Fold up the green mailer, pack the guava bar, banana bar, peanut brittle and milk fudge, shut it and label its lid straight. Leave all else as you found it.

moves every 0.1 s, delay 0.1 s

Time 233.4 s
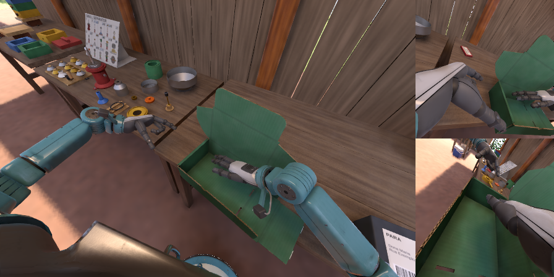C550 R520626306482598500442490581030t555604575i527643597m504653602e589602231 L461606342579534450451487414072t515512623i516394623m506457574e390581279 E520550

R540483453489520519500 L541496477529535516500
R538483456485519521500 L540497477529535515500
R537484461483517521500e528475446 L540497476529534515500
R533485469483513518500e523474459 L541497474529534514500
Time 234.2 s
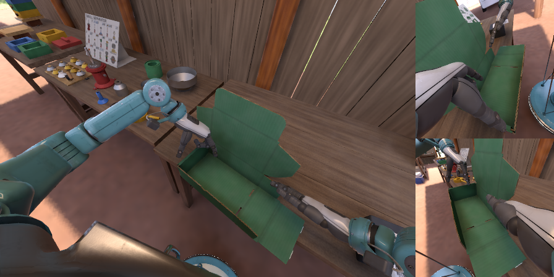C550 R549611273432572487493512599030t555604575i527643597m504653602e611587189 L494606322492597475400492500072t515512623i516394623m506457574e414579304 E520550

R528491497483519512500
R530495512483528511500 L500500500500501500500
R532501527484535509500
R527509540490536506500
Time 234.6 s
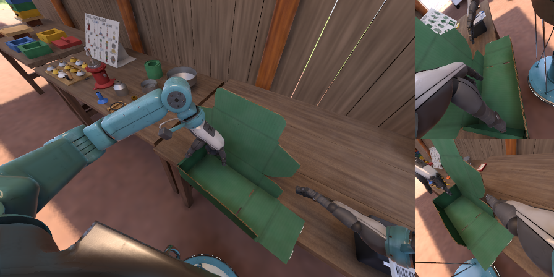C550 R560606273418556494518536592030t555604575i527643597m504653602e614580182 L499606318483598493403484516072t515512623i516394623m506457574e421578308 E520550

R520516548498532504500
R511520553504524503500
R505521551507516503500
R501514534505508501500
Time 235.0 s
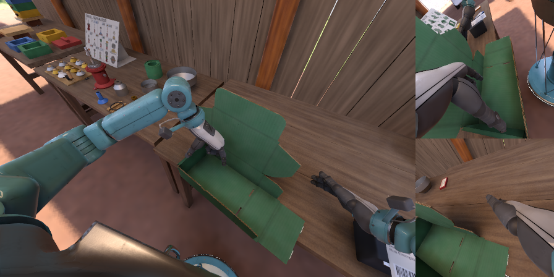C550 R570612293418550528552544573030t555604575i527643597m504653602e607591190 L499606318483598492402485516072t515512623i516394623m506457574e420579308 E520550

R499506513
R499502502501501499500
hold
R499500500
